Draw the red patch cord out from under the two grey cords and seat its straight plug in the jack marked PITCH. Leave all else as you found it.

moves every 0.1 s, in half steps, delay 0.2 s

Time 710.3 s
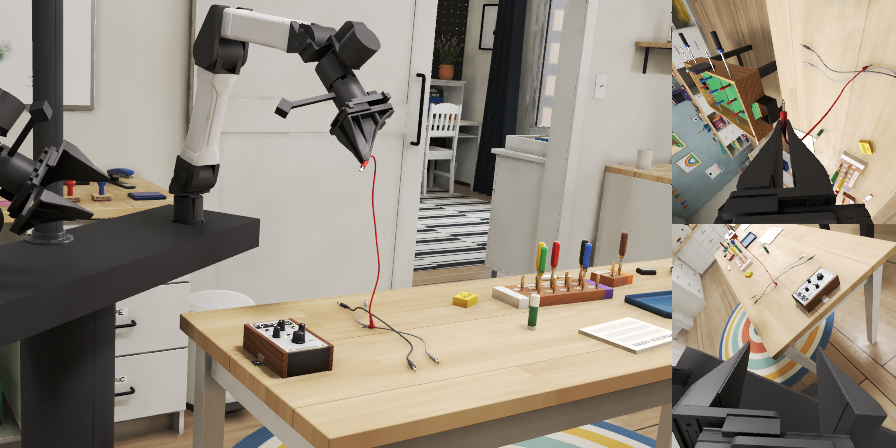C511 R417560554581552526492554416075 L518541593550574455460566564006

hold
hold
hold
hold
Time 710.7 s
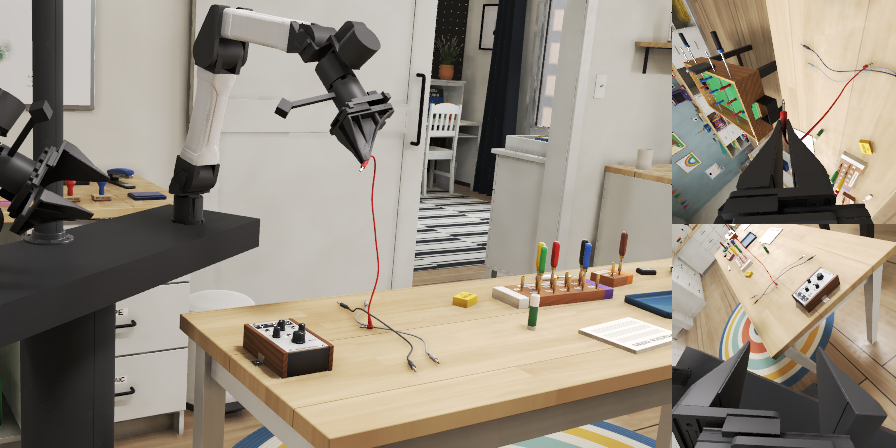C511 R417560554581552526492554416075 L518541593550574455460566564006

hold
hold
hold
hold
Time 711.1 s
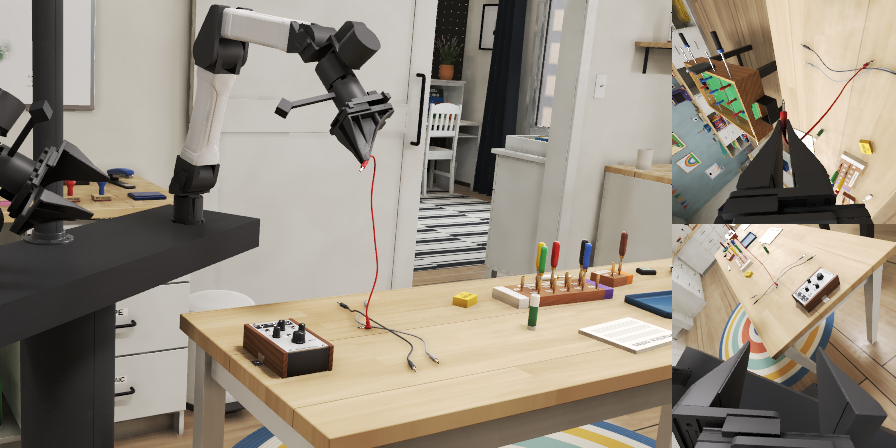C511 R417560554581552526492554416075 L518541593550574455460566564006

hold
hold
hold
hold
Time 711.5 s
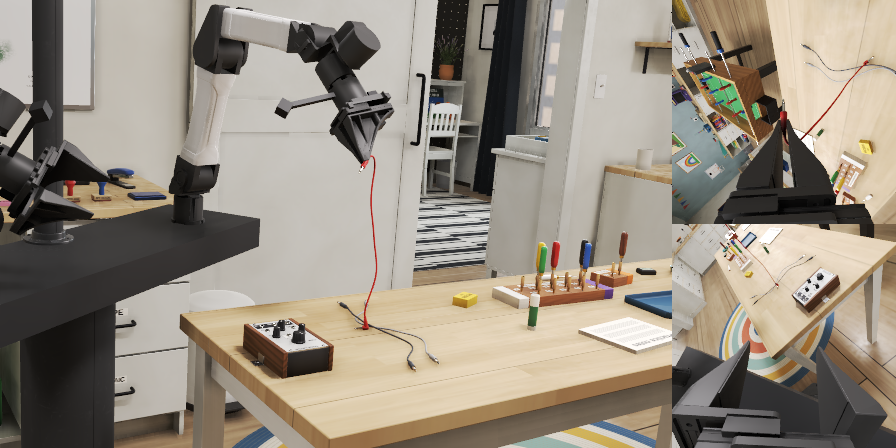C511 R417560554581552526492554416075 L518541593550574455460566564006

hold
hold
hold
hold
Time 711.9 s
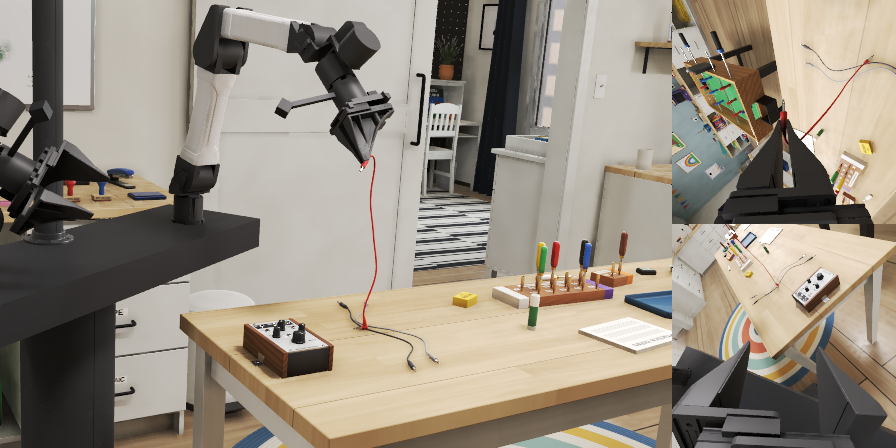C511 R417560554581552526492554416075 L518541593550574455460566564006

hold
hold
hold
hold
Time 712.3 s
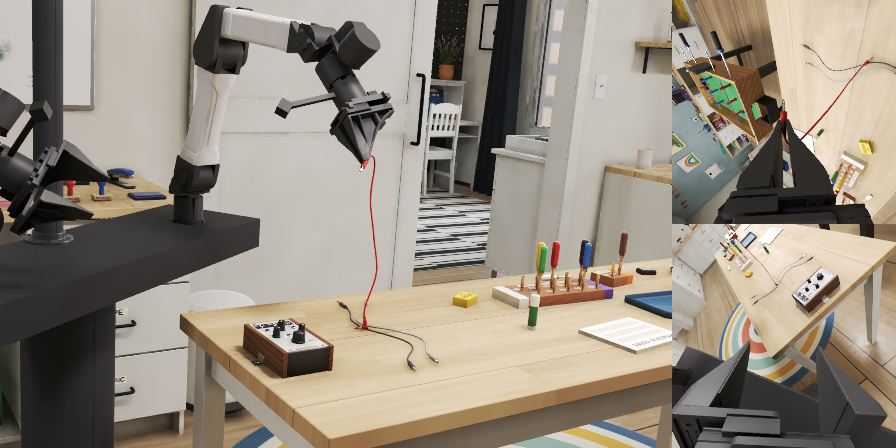C511 R417560554581552526492554416075 L518541593550574455460566564006

hold
hold
hold
hold
